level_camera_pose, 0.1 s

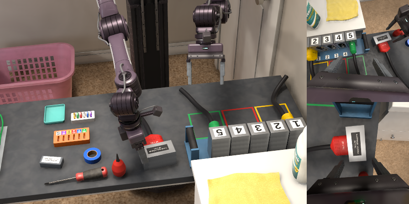R -83 1114 1061, 17 98 5, 26 0 -97, 84. L 133 972 1224, -1 84 -54, -99 6 12, 92. Camera 1191, -3 65 76, 100 4 0
R479779515517598505526500403084 L533743556499584446401506512092

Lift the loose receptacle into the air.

R480785516517599504526500403084
